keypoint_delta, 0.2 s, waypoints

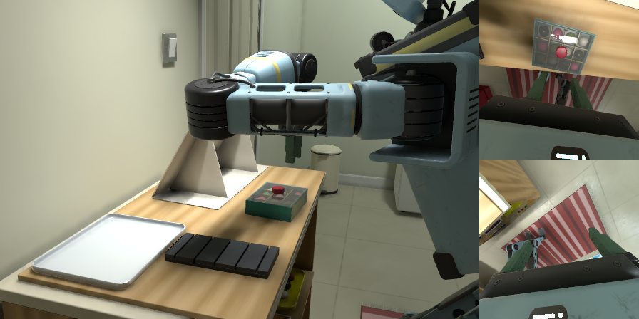R 471 208 1482, 1 100 0, 63 -1 78, 110. L 137 269 1014, 1 100 1, 40 -1 92, 45. Base. Camera 423, 1 27 96, 100 -2 0

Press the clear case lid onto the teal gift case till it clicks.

R500500500499500499499501499 L513490496500500499500499499 B500500500
